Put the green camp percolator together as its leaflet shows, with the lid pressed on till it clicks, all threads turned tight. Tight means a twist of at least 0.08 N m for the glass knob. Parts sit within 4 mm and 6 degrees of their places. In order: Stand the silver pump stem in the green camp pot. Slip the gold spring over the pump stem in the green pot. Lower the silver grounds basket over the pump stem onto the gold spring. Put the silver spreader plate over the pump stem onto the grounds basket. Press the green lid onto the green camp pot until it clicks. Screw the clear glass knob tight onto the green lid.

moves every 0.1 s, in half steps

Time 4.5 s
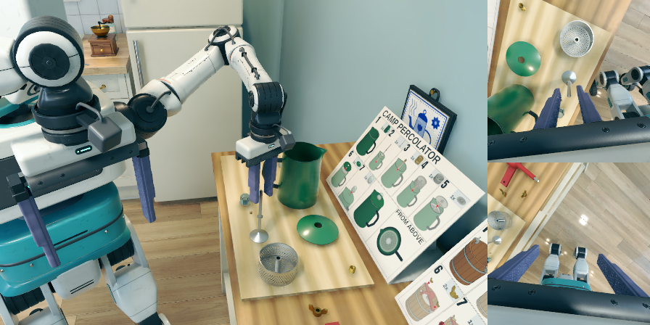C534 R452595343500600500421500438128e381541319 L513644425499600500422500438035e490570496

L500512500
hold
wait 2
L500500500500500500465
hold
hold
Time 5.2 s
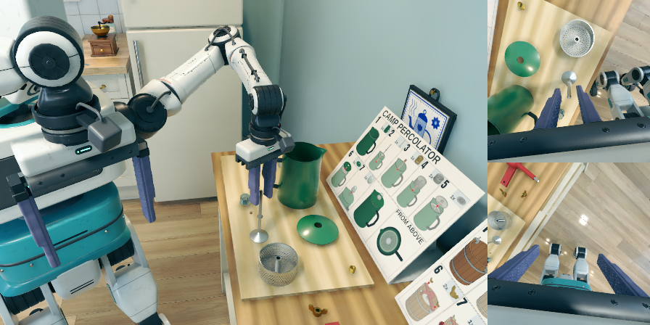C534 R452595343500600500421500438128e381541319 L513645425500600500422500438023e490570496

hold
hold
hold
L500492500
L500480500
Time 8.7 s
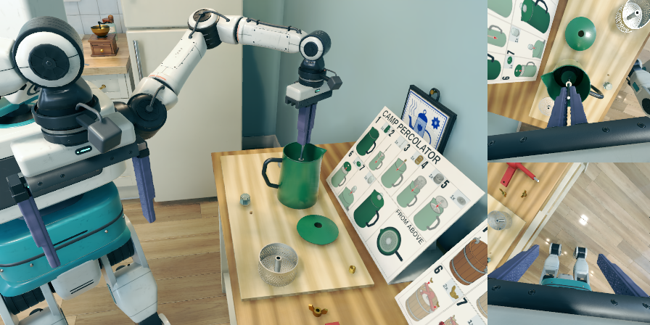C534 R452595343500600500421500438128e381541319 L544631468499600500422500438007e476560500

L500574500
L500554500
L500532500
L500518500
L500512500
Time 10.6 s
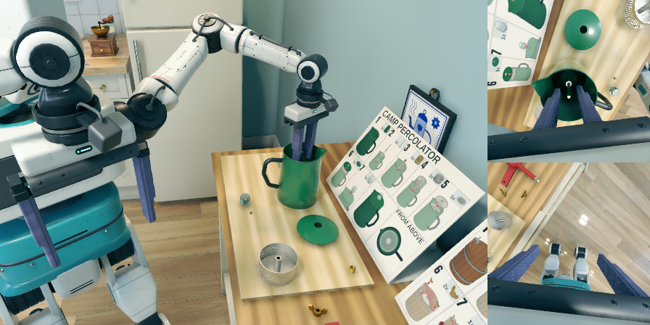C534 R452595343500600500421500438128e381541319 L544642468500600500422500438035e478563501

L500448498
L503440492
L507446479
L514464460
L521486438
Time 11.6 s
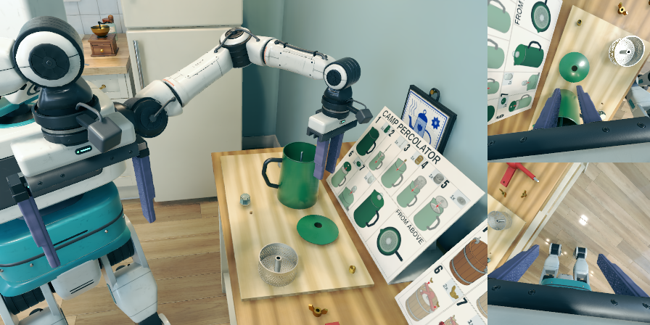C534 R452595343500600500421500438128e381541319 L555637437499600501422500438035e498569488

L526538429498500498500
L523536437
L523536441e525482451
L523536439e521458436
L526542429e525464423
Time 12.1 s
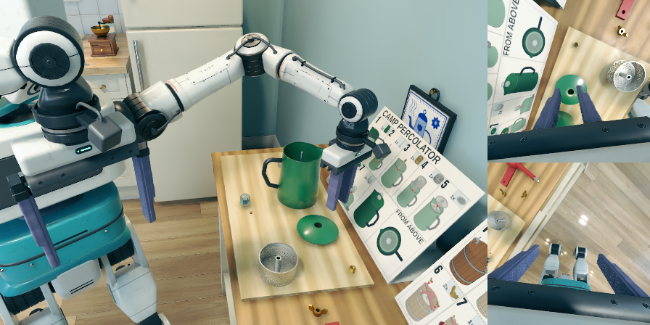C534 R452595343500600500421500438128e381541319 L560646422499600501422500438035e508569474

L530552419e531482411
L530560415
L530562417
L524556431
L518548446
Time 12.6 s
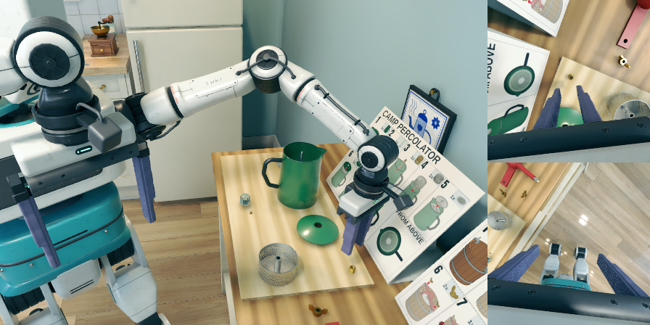C534 R452595343500600500421500438128e381541319 L568663400499600501422500438035e516570448

L513534465
L508522483
L503510492
hold
hold
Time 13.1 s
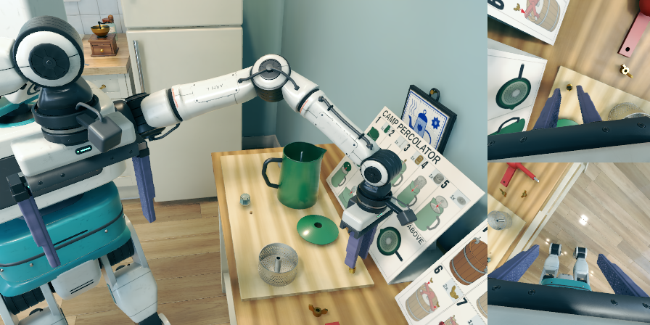C534 R452595343500600500421500438128e381541319 L569667396500600500422500438035e517572443

hold
L498518502
L498534500
L498536500
L500530498
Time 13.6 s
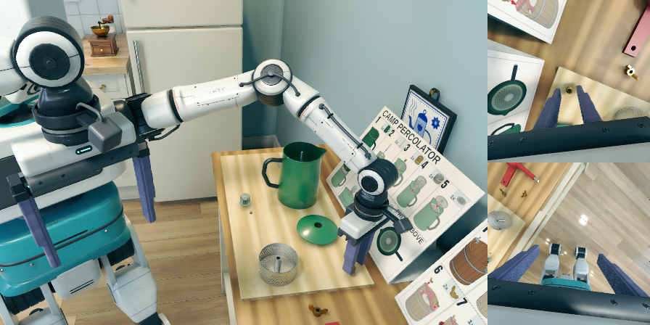C534 R452595343500600500421500438128e381541319 L569674396500600500422500438035e518575442

L500524500
L500516500
hold
hold
hold
L500502502500500500475
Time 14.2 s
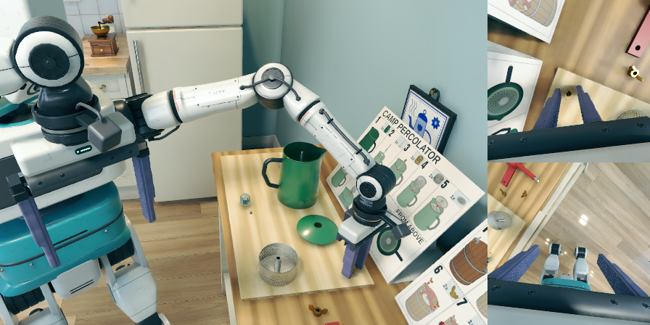C534 R452595343500600500421500438128e381541319 L569677396500600500422500438035e518576441

hold
L500500500
hold
hold
hold
L500494500
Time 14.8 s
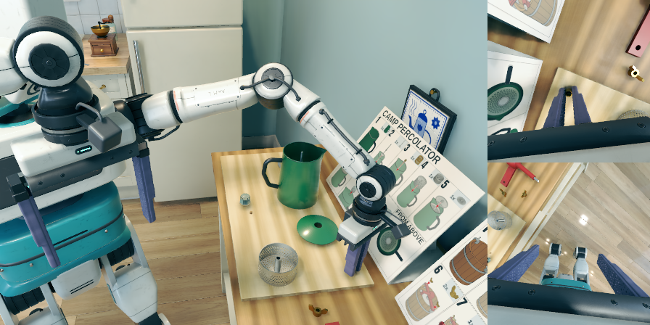C534 R452595343500600500421500438128e381541319 L569677396500600500422500438015e519576441

L500482500500500500494
L497468508
L494456515
L490444531
L484432554
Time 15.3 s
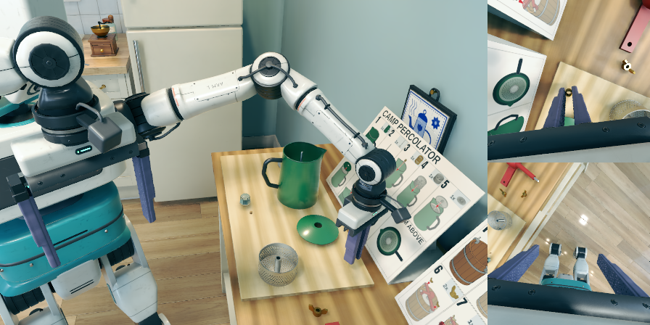C534 R452595343500600500421500438128e381541319 L568667400500600500422500438015e517571448

L478428570e474470583
L473432577
L473436577
L475444575
L475448573
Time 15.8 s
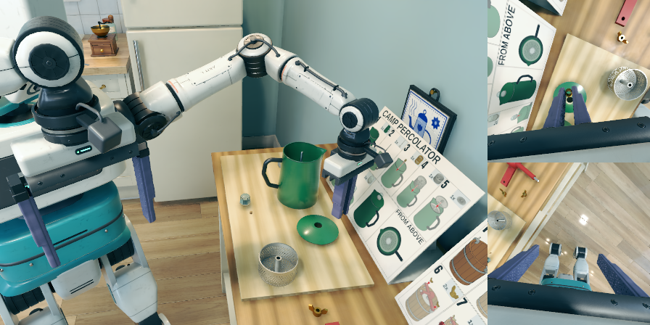C534 R452595343500600500421500438128e381541319 L561649419501600499422500438015e508569473

L476452571
L476456567e465492548
L475456573e452458540
L472450585
L469450591
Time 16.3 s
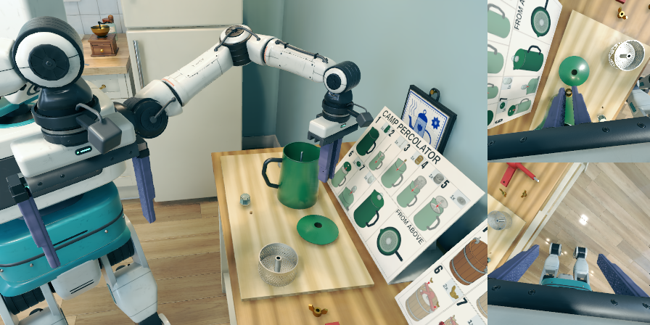C534 R451595343500600500421500438128e381541319 L554636439501600499422500438015e496566488

L469454592
L469460592
L468466594
L473480579
L482498554
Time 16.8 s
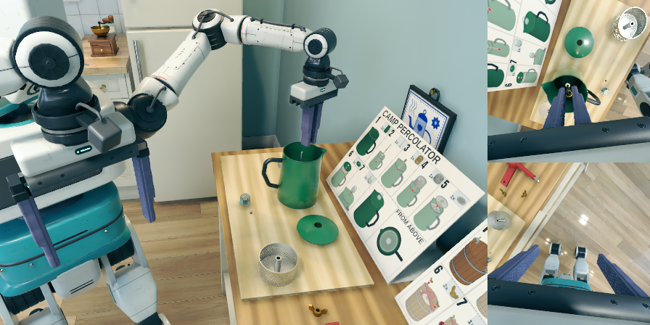C534 R451595343500600500421500438128e381541319 L546626464500600499422500438015e479560499

L490510531
L496514516
L499512506
hold
hold
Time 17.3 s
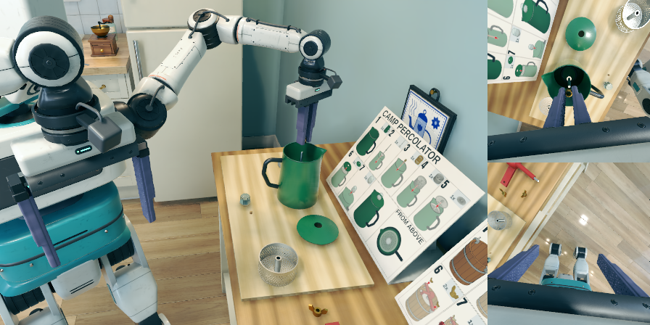C534 R452595343500600500421500438128e381541319 L544629468500600500422500438015e476560500

L500502500
L498510500
L498520500
L498524498
L498526498
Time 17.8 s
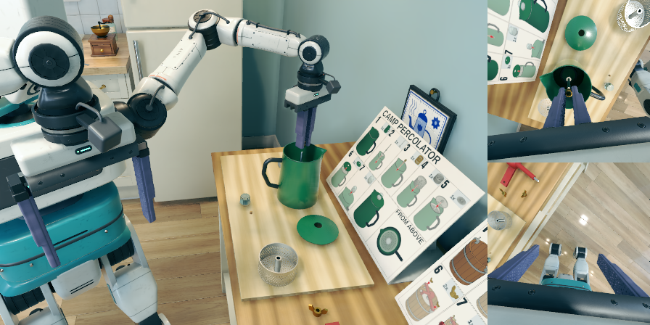C534 R452595343500600500421500438128e381541319 L544632468500600500422500438015e476561501

L500522500
L500518500
L500516500
L500518500
L500532500
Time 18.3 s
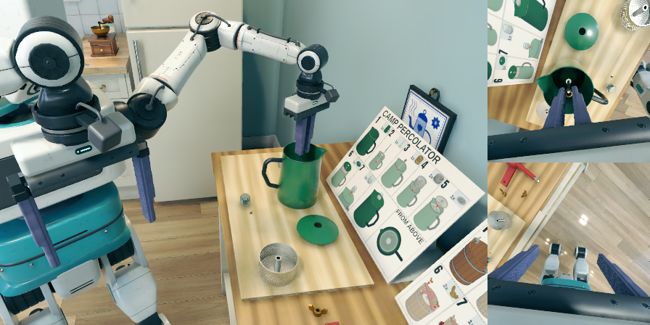C534 R452595343500600500421500438128e381541319 L544638468500600500422500438015e477562501

L500546500
L500552500
L500552500
L500550500
L500548500
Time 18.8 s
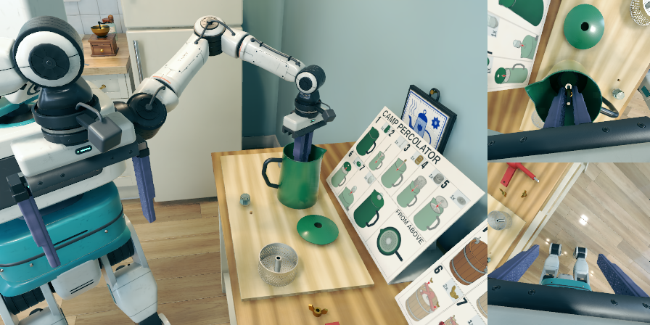C534 R452595343500600500421500438128e381541319 L544651468500600500422500438015e479565501

L500536500
L500522500
L500510500
hold
hold
L500500500500500500521
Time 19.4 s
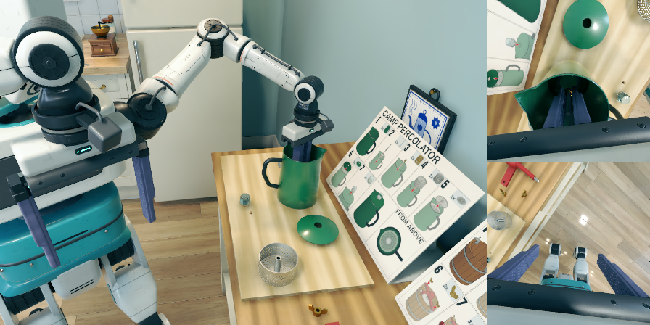C534 R452595343500600500421500438128e381541319 L544657468500600500422500438015e480567501

hold
hold
hold
L500496500
L500478500
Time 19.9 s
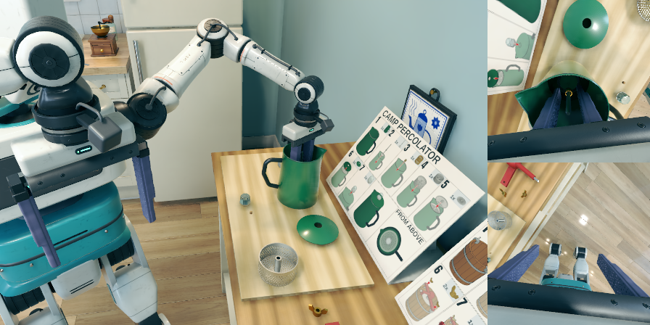C534 R452595343500600500421500438128e381541319 L544656468500600500422500438036e480567501

L500456500
L500432500
L500416500
L498412498
L497416492
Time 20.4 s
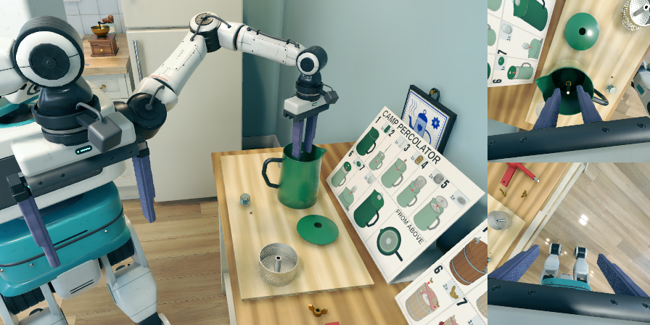C534 R452595343500600500421500438128e381541319 L543636467500600500422500438036e477563501

L493436475e499480490
L488460458
L481484435
L475500418
L473516407
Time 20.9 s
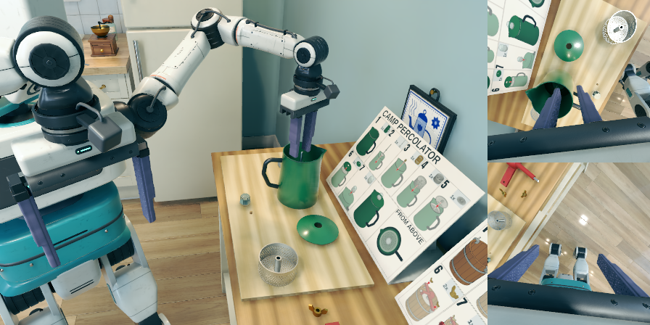C534 R452595343500600500421500438128e381541319 L539629451500600501422501438036e479559498

L473526405
L473534405
L473540407e549514469
L473544407
L475544409
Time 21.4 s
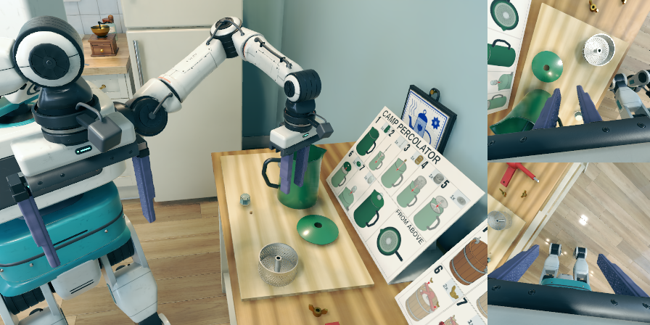C534 R451595343500600500421500438128e381541319 L531639425500600501422501438036e492563490

L476546416
L477548420
L480546424
L484544431e529474439
L483544437e520454432
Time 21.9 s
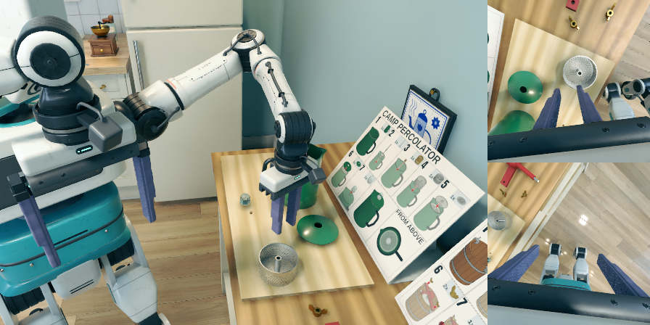C534 R452595343500600500421500438128e381541319 L525652405500600501422501438036e506567476

L484542445
L488538456
L496528473
L500516488
L501506496
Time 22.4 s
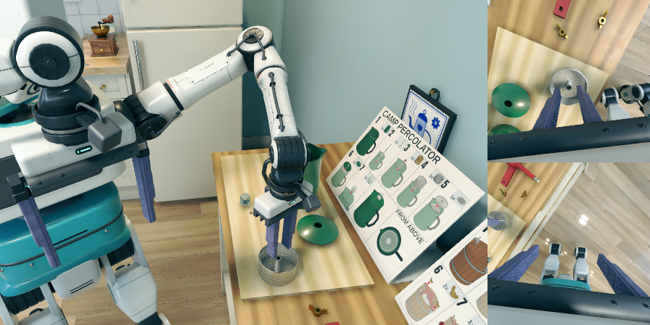C534 R452595343500600500421500438128e381541319 L523660396500600500422500438036e509563464

hold
L500500500
hold
L500504500
L500514500
L502526500
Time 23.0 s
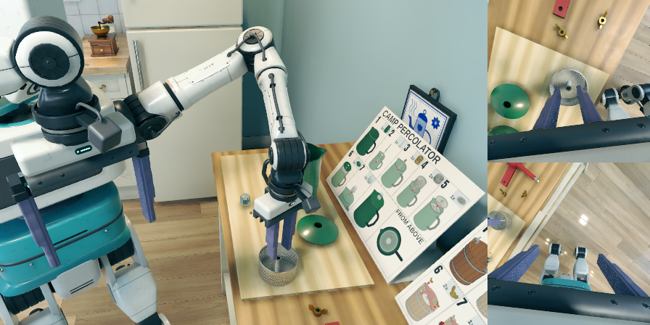C534 R452595343500600500421500438128e381541319 L523661396500600500422500438036e510563464

L502534498
L500534500
L500530500
L500524500
L500516500
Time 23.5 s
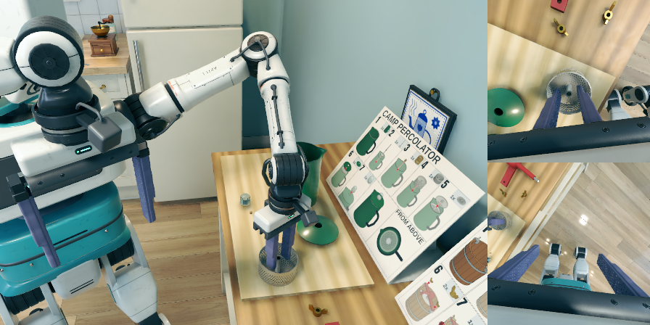C534 R452595343500600500421500438128e381541319 L523670396500600500422500438036e512565461

L500510500
hold
hold
L500498500500500500473
hold
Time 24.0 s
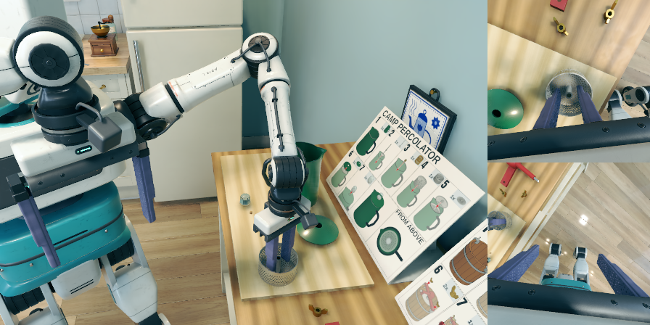C534 R452595343500600500421500438128e381541319 L523671396500600500422500438036e512566460

hold
hold
hold
hold
hold
L500492500
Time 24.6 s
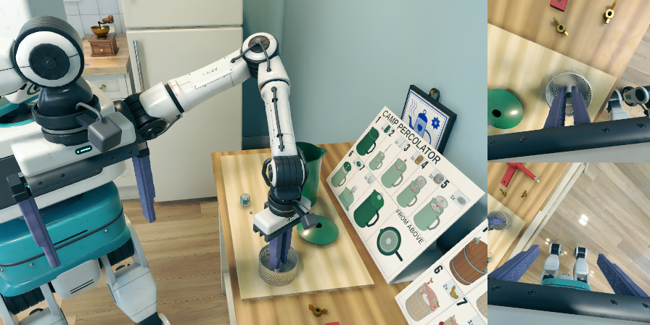C534 R452595343500600500421500438128e381541319 L523671396500600500422500438014e512566460

L500480500
L501466506
L504456517
L511442534
L517430551
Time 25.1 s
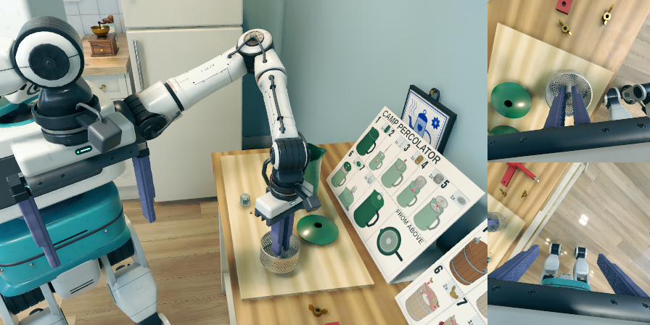C534 R452595343500600500421500438128e381541319 L524660400500600499422500438014e509566469

L518428561e467514572
L518430569e464512566
L520434574e460500557
L521436576e455480546
L523438578
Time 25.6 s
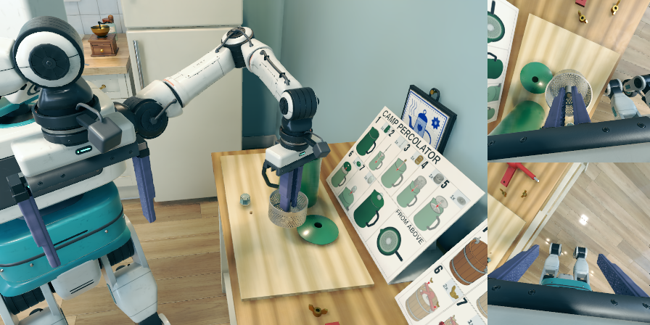C534 R452595343500600500421500438128e381541319 L530641418500600499421499438014e498567487

L523440580
L523442582
L525444582
L525448582
L524452584
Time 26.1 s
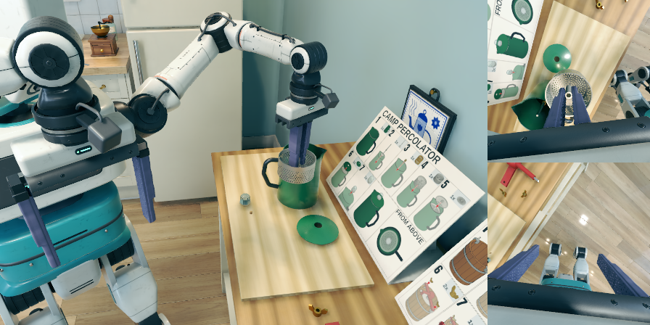C534 R452595343500600500421500438128e381541319 L536626441500600499422499438014e485561496

L526458587
L526466589
L525480582
L522496572
L517512553
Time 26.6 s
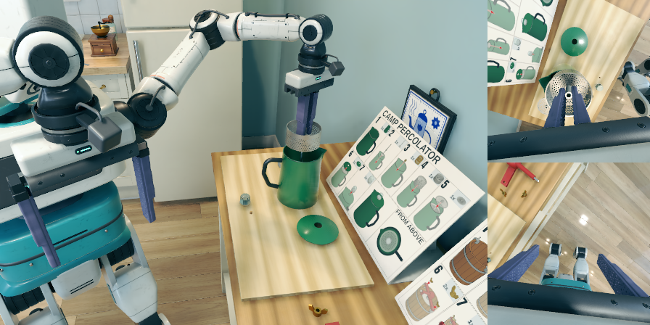C534 R452595343500600500421500438128e381541319 L543619463500600499422499438014e478561500

L510524532
L506524515
L501520504
L500514500
hold
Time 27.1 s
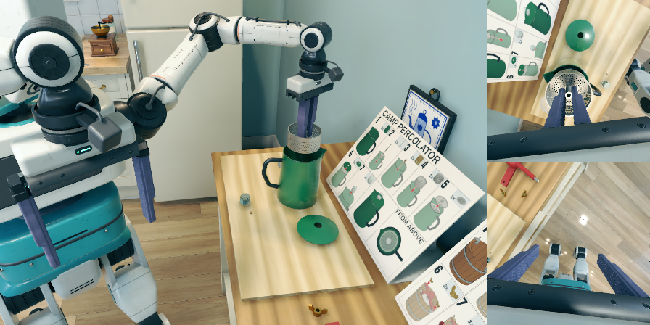C534 R452595343500600500421500438128e381541319 L544624468500600500422500438014e477563501

L500500500
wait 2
L500506500
L500514500
L500518500
L500518500
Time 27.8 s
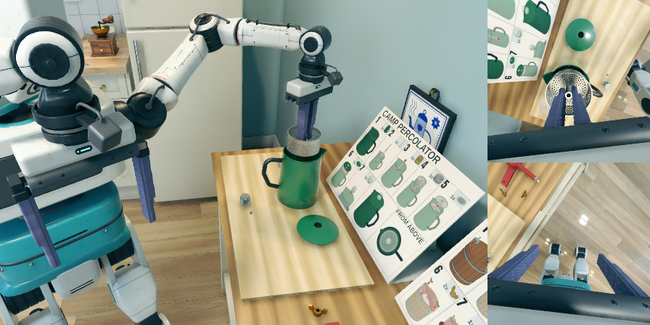C534 R452595343500600500421500438128e381541319 L544626468500600500422500438014e477563502

L500518500
L500518500
L500516500
L500516500
L500524500
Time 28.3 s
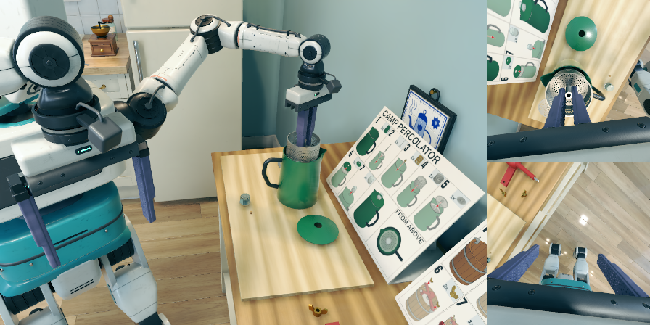C534 R452595343500600500421500438128e381541319 L544632468500600500422500438014e477564502

L500534500
L500538500
L500538500
L500540500
L500540500
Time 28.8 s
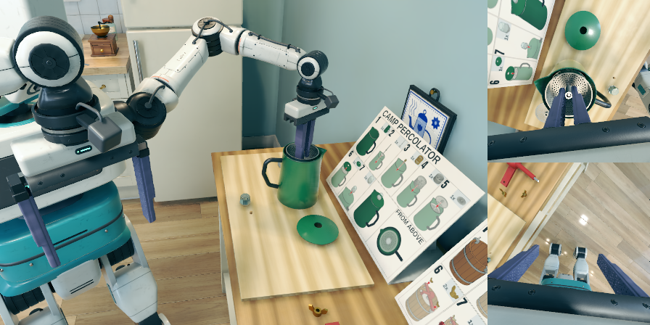C534 R452595343500600500421500438128e381541319 L544642468500600500422500438014e478566503

L500532500
L500522500
L500512500
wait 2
L500502500500500500522
hold
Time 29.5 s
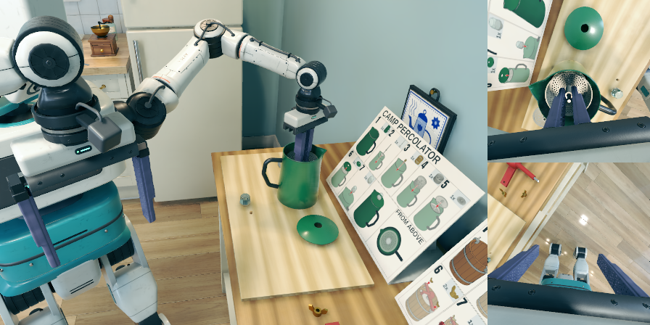C534 R451595343500600500421500438128e381541319 L544647468500600500422500438014e479567503

hold
hold
hold
hold
L500492500
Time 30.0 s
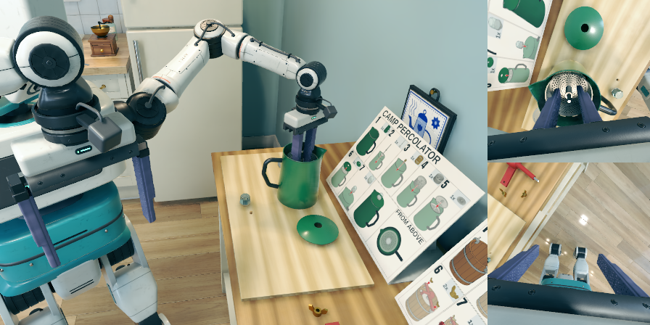C534 R452595343500600500421500438128e381541319 L544648468500600500422500438036e479567503

L500474500
L500456500
L500442500e493482495
L499438508
L499452524
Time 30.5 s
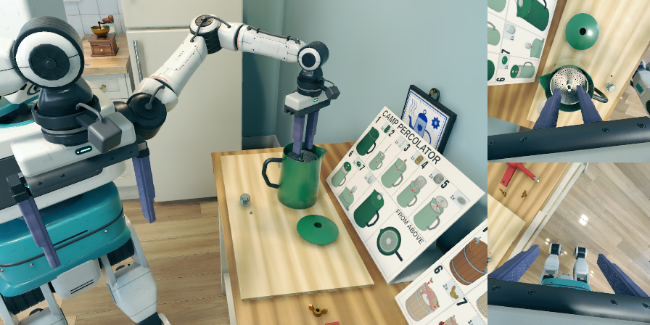C534 R452595343500600500421500438128e381541319 L544634469500600500422500438036e477564502

L499468546
L500480571
L501492589
L501506595
L499520595
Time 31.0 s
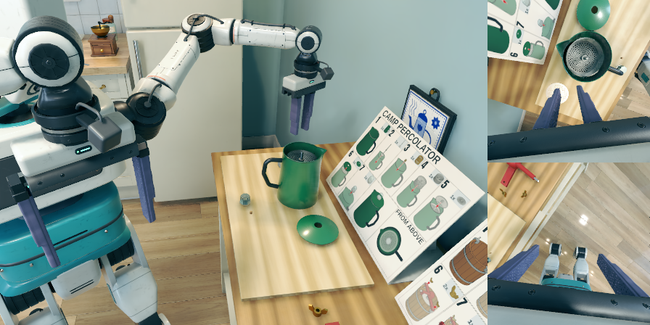C534 R452595343500600500421500438128e381541319 L544632491500600499422500438036e471564505

L499536589
L501550579
L501566567
L501578553
L501586536
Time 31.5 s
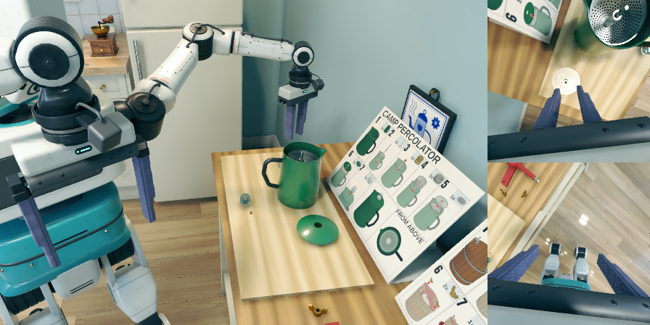C534 R452595343500600500421500438128e381541319 L544649509500600499422499438036e469571508

L501588522
L500578512
L499564504
L500546500
L500530500
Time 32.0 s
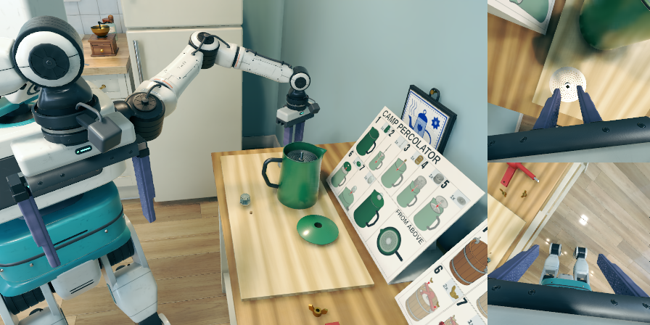C534 R452595343500600500421500438128e381541319 L544667512500600500422500438036e472577509

L500512500
L500502500
hold
hold
L502514500
L504528501
